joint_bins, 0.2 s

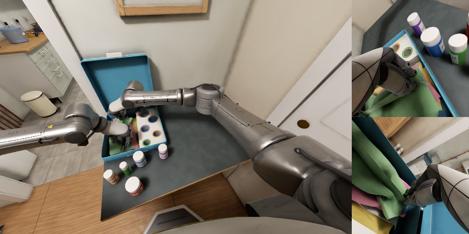R joints 77 16 -74 79 77 -42 -27, 673 206 57, 32 10 -94, -14 99 5, 0, tips 17 43 136, 26 54 135, 6 52 135, -11 51 132. L joints 60 71 -72 134 78 -50 -6, 485 173 51, 1 12 -99, -14 98 12, 0, tips 18 -45 133, 30 -54 135, 7 -55 135, -11 -52 131. Torso joints 710. Base. Head -12 46. Camera 135 -14 560, 68 -14 -72, -20 -98 0

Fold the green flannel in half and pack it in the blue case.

129 129 128 129 128 127 129 0 128 128 128 128 128 128 128 128 128 128 128 128 129 128 128 128 129 127 129 0 128 128 128 128 128 128 128 128 128 128 128 128 128 128 128 128 128 128
